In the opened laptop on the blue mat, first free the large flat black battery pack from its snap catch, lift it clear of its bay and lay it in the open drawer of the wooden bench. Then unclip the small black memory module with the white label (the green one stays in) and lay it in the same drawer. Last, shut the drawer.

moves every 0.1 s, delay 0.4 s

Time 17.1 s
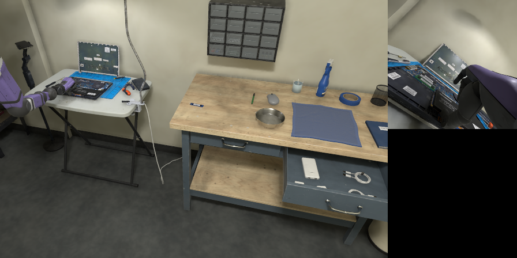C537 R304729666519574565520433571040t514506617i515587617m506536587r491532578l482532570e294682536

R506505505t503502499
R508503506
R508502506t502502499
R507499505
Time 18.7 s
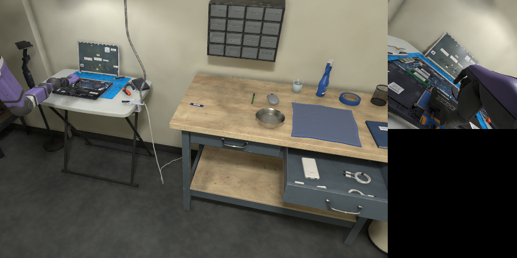C537 R311727666515588545525453585038t516508616i515587617m506536587r491532578l482532570e296681538

R509503503484500503500
R508503501486500503500t501499500
R506502501489500503500
hold
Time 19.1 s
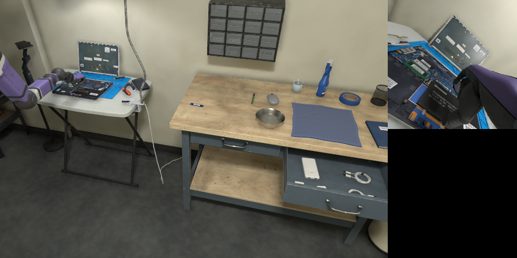C537 R316728667509597522527477593036t514510615i515587617m506536587r491532578l482532570e298678546

R501500500498500500500
R499501499
hold
hold
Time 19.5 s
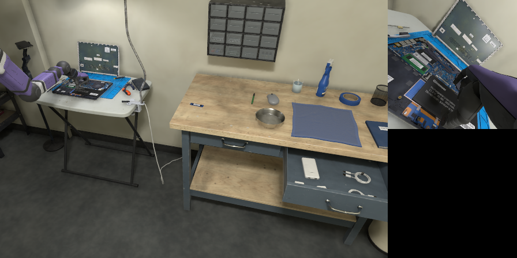C537 R319729667505600504528495596038t515509616i515587617m506536587r491532578l482532570e301674556

hold
Rt500499500i500501500
Rt500495503i502505503m499506511
Rt502490505i505511503m498524528
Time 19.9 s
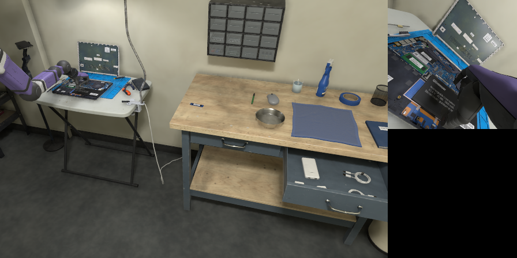C537 R319729667505600503528495596038t515509616i515587617m506536587r491532578l482532570e301673557

Rt501486505i506513502m499545533
Rt501487503i506511500m501554523
Ri504506500m502546509
Rm501527501
Rt499498500
hold
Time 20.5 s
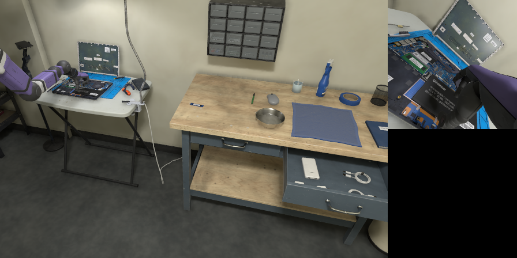C537 R319729667505600503528495596064t516499620i519597620m504558614r491532578l482532570e301673557

Rt499510500i500493502m500490500
R499501499499501500500t499513500i500489503m500488500
R499502498t499512500m500488500
R498501498499500501500t500505500i500492502m500495500
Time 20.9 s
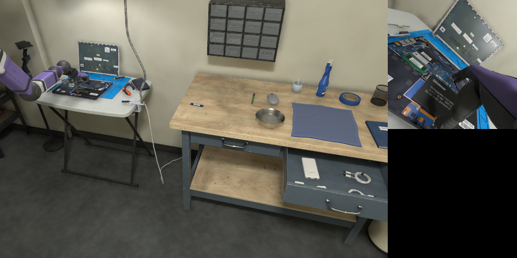C537 R319729667505600503528495596093t516491622i523603619m506604623r491532578l482532570e301673557

R499501498499500501500t500504500i500494501m500495500
R499501498t500504500
R499502499498500500500t500500501m501500500
R499502499t500511500i500493501m500494500r500499498l501500499
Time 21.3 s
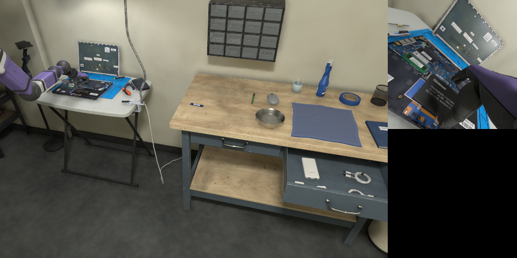C537 R318730667505600502529496596076t515502622i523594622m506593623r491532578l482532570e300673557

R500501500499501500500t500501500i501500500m500499500r500499500l500501501
R500501499499501500500t500508499i500496500m500495499r500499498l500500499
R500502500t500496500i500503500m500502500r500501500l500501501
R500503501
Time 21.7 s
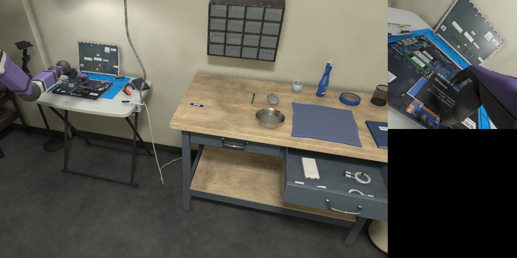C537 R318730666505600501529498596068t515506622i523588623m506589623r491532578l482532570e300673557

R500505500r500500501
R500505500i500501500
R500505500
R500505500
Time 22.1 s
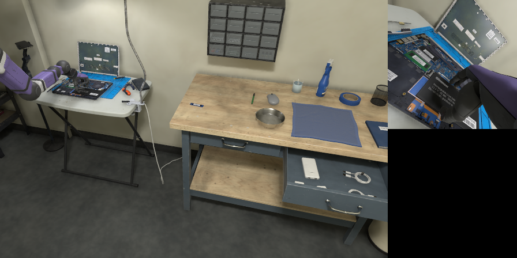C537 R318731666505600499529499596058t515511622i523585623m506586622r491531577l481532570e300673558

R500505500r500500499
R500500500
hold
hold
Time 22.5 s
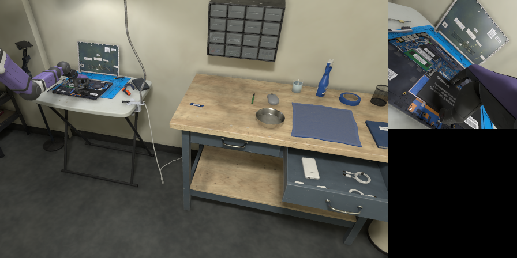C537 R318733666505600499529499596065t515507622i524588623m506588623r491531579l482533570e300673558

hold
hold
hold
hold
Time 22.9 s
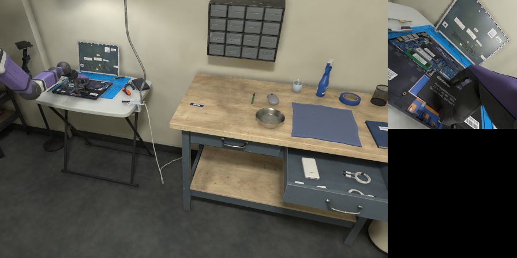C537 R318733666505600499529499596066t515507622i523588623m506588623r491531578l482533570e300673558

R500503499t500501500
R500505499t500501499
hold
R500504499i501501499
Rt501505500m500497500l501500500
Rt501514500i500496501m500493500r500499496l501499497
Rt502526497i499489501m500487498l501499496
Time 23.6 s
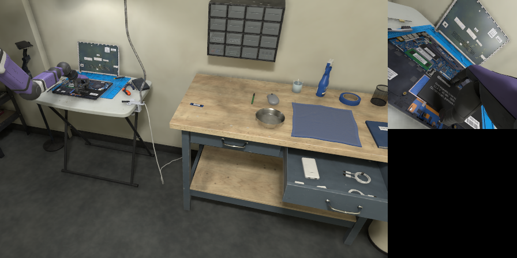C537 R318734666505600499529499596066t515507622i523588623m506588623r491531578l482533570e300673558

Rt504542489i498479500m500478495r500499496l501499496
Rt506552480i498474498m499472492r500499496l502499496
Rt506552480r500499496l502500496
Rr500499496l501500496
Rt506552479r500499496l501500496
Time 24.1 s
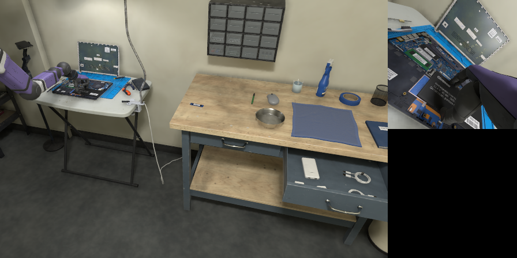C537 R318733666505600499530499596059t515510622i523583624m506585623r491531575l482532567e300673558

Ri499476498r500499496l500500496
Rt506552478r500499496l500500496
Rr500499496
Rr500500496
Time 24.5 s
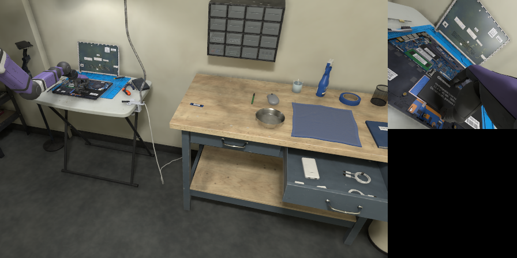C537 R318733666504600499530500595058t514511623i523582624m506585623r492529571l483531562e300672558

hold
R501503499
R500494499r500500497
R500482497501499500500
R501471492502498500500
R502469483504498501500
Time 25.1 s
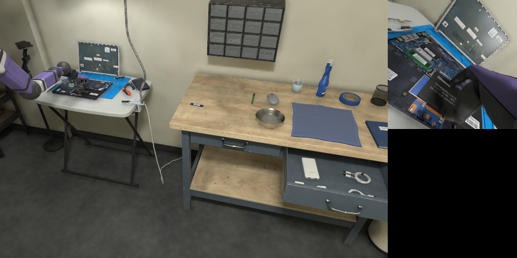C537 R318733666504600498530500595057t514511623i523583624m506586623r492528565l483531557e300672558

R500475469505496501500
R499482457506495501500
R497485453507494501500
R496485453507495501500
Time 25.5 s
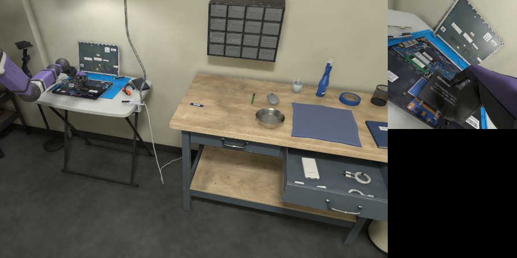C537 R318725664504600500528498596057t513512623i523583624m506586623r492528564l483531557e300674556

R494484454506495500500
R493483455505495499500
R493482457504496499500
R493482460503496499500
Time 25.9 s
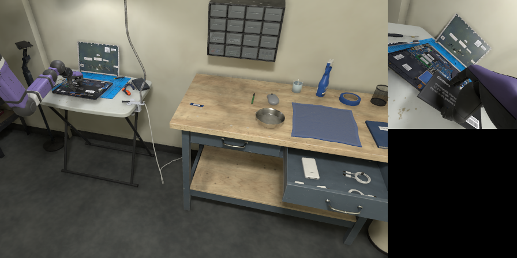C537 R317717647502599510521490597057t513512623i523583624m506586623r492528564l483531557e301682536

R493484467503497499500
R494488474502498499500
R496493486
R499497496
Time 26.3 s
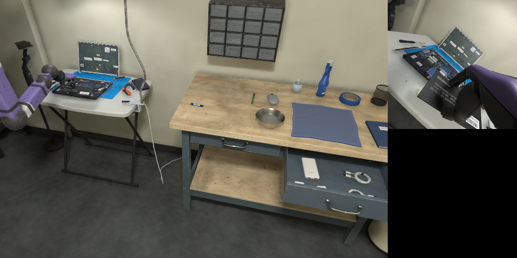C537 R314710628502598517515482597057t513512623i523583624m506586623r492528564l483531557e298685515

hold
hold
R500500500
B500498499
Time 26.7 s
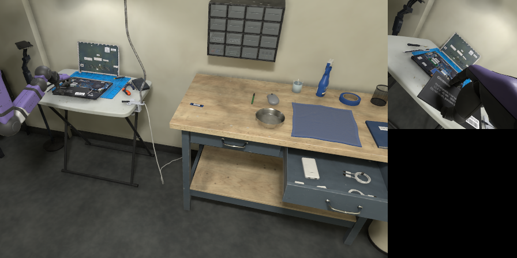C537 R312706619503598520512480597057t513512623i523583624m506586623r492528564l483531557e296685504

B500495496
B500491493
B500487491
B500483488
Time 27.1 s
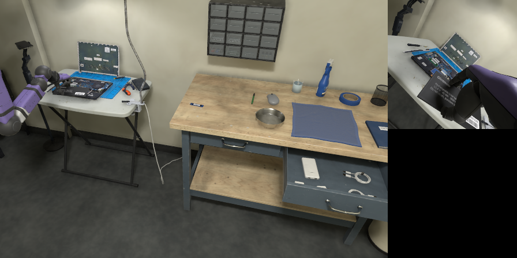C537 R312706619502598520512480597057t513512623i523583624m506586623r492528564l483531557e296685505

B500479486
B501475483
B502471480
B502467477
